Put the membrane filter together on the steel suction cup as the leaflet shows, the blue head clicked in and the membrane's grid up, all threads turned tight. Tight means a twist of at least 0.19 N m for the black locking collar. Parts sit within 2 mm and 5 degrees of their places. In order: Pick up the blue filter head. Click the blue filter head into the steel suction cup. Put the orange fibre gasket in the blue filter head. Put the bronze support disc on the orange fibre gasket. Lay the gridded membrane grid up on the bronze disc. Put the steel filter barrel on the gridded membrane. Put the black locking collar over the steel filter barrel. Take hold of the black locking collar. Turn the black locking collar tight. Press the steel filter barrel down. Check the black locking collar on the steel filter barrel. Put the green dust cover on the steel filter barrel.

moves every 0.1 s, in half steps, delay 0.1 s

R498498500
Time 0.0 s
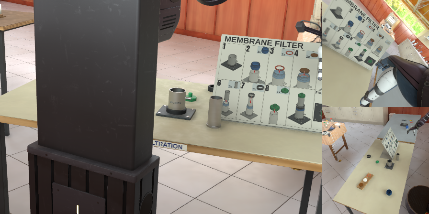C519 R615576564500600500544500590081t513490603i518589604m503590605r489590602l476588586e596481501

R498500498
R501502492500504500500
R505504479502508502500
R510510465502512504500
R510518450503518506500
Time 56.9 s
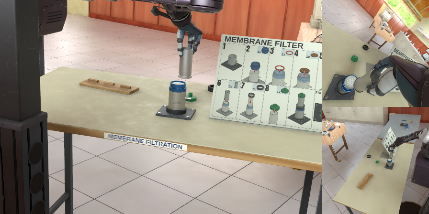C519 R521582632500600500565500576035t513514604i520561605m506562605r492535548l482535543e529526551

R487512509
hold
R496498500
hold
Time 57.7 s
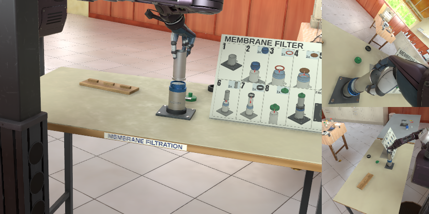C519 R519583633500600500565500576035t513514604i520561605m506562605r492535547l482535543e529527553

hold
hold
R496500500
R496504502
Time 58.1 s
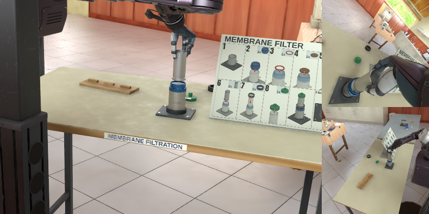C519 R519584633500600500566500575035t513514604i520561605m506562605r492535547l482535543e529527553

R496510502
R498514502
R498516500
R498514500
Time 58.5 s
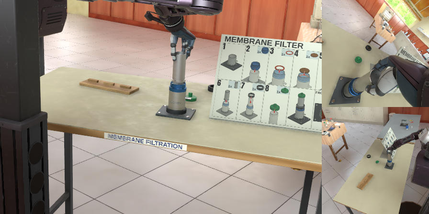C519 R519587634500600500566500575035t513514604i520561605m506562605r492535547l482535543e529528554

R498508500
hold
hold
Rt502514498i499492499m500493499r500501499
Rt501505500i500497500m500498500r500501500
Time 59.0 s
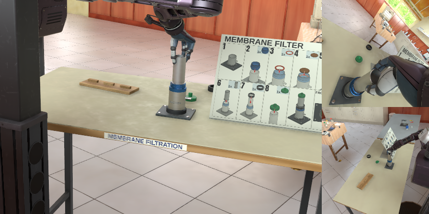C519 R519588634500600500566500575035t513514604i520561605m506562605r492535547l482535543e529529554

Rt500499500i500501500m500501500r500499500
R498496500t500497500i500503500m500503500r500499500
R498482498t500495500i500505500m500505500
R498464500t500484499i499518499m500516499r500499503l500499501
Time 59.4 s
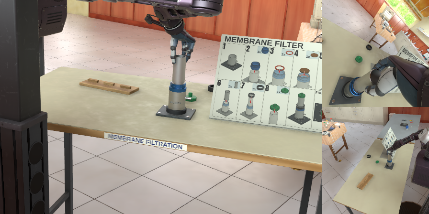C519 R519586633500600500566500575045t513509605i521566606m506567606r492535547l482535543e529528554

R504450504504508504500t500486500i500517500m500516500l500498505
R512444507509516507500r500499506l500500504
R523452513513524511500i500504500l500500502
R531470518513528513500l500500501
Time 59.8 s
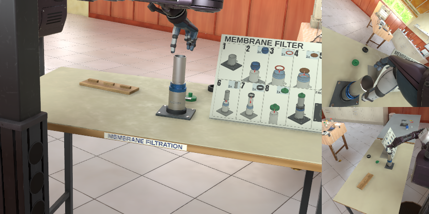C519 R522576635496600506573499568073t513496605i520582606m506581606r492534553l482534547e529526552

R533480520513528511500t500501500r499500502l501499503
R527486518511522509500
R515492511
R502498504502504502500r500500501
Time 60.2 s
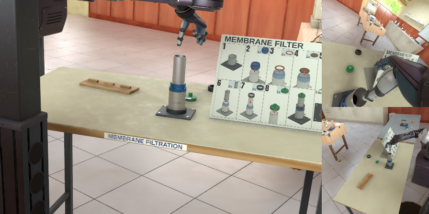C519 R528573639490599514583500556072t513497605i520582606m506582606r491533555l482533550e529525553

hold
hold
hold
B500499503
B499495511
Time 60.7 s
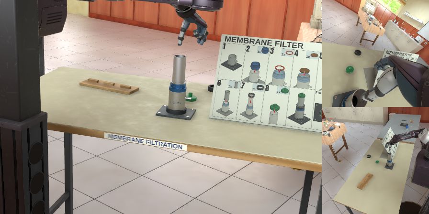C519 R528573639490598514583500556072t513497605i520582606m506582606r491533556l482533550e529525553

B498490523
B497485535
R502500498 B496480546
B495475555
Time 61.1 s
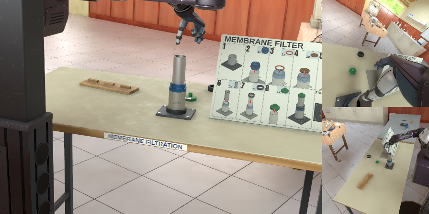C519 R525573645489598513578500562072t513497605i520582606m506582606r491533556l482533550e534525561

B495471564
B495469570
B495467576
B495466579
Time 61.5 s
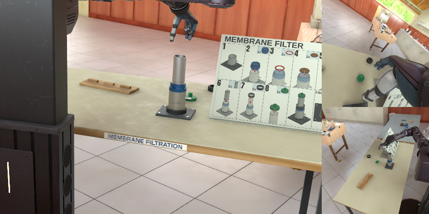C519 R516573662486598511562500578072t513497605i520582606m506582606r491533556l482533550e542525581

B495465578
B495465578
B495467574
B495471568
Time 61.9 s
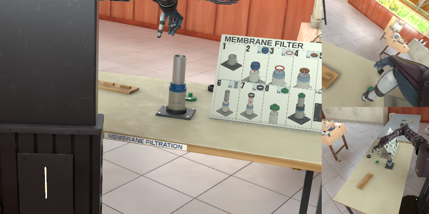C519 R504573675484598508545500589072t513497605i520582606m506582606r491533556l482533550e547525604

B495474561
B496477552
B497481542
B497486532
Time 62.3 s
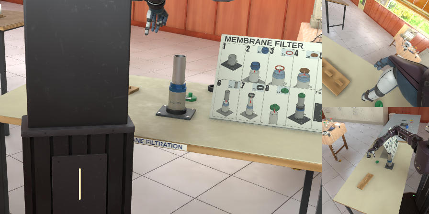C519 R492573685483598505529500596072t513497605i520582606m506582606r491533556l482533550e546525620

B498492519
B499497507
hold
hold
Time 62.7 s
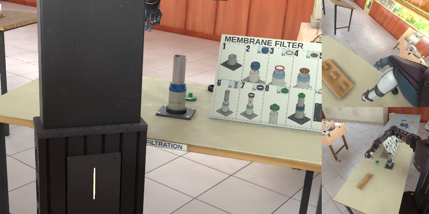C519 R488573687483598504525500597072t513497605i520582606m506582606r491533556l482533550e546525624

hold
R503500500
R518500504502506501500
R537502508505514504500
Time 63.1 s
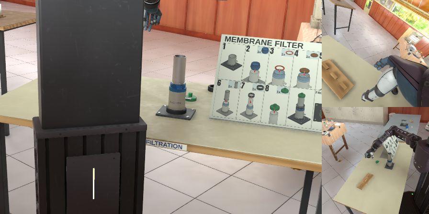C519 R489573687483598504525500597072t513497605i520582606m506582606r491533556l482533550e546525623

R557506514508524506500
R572512518511532506500
R575518518511536506500
R570520517509536507500
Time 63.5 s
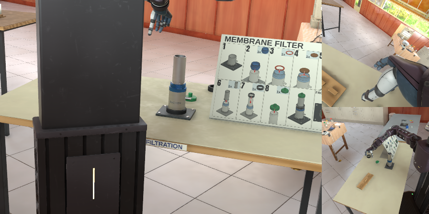C519 R503576691480597515546496589072t513497605i520582606m506582606r491533556l482533550e550526617

R565522518509536507500
R562526515509536507500
R559528516511534506500
R557528514511534506500
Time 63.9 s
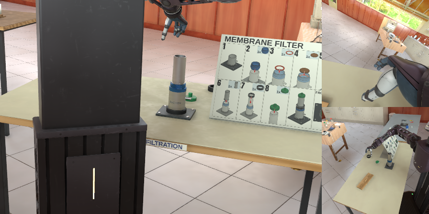C519 R515580695480595525565494576072t513497605i520582606m506582606r491533556l482533550e552526614

R556530513511536506500
R553530513509536507500
R551534512509536507500
R551536512511536506500
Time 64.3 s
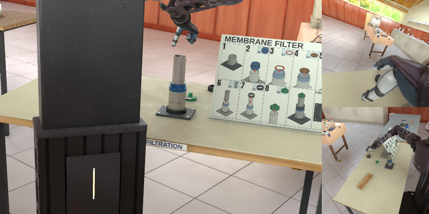C519 R527587698483592536582493557072t513497605i520582606m506582606r491533556l482533550e551528615

R551536512512536507500
R550538514512536507500
R551544512509536507500
R553546513509536507500
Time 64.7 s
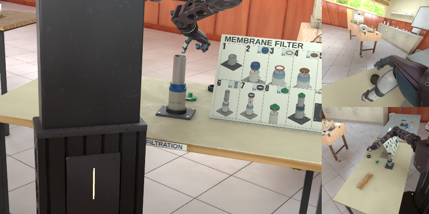C519 R539595702489587547594494533072t513497605i520582606m506582606r491533556l482533550e549531618

R553550513511536506500e477520530
R552556515511534506500
R553562516509532505500
R553572513506528505500
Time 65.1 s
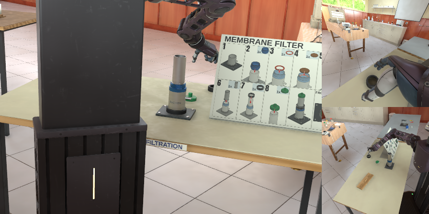C519 R550606705497583555600498508072t513497605i520582606m506582606r491533556l482533550e543537624

R546572513505516504500
R534568511
R521554506
R509538502
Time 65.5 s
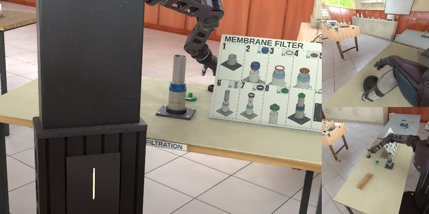C519 R560622708500582557600501499072t513497605i520582606m506582606r491533556l482533550e536547629

R503518500
hold
hold
hold
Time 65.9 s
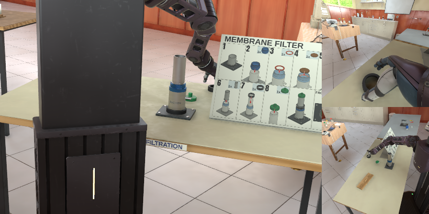C519 R561625709501582557600500499072t513497605i520582606m506582606r491533556l482533550e534549630

hold
R501514498
R504528498500502500500
R501530498
R498522499
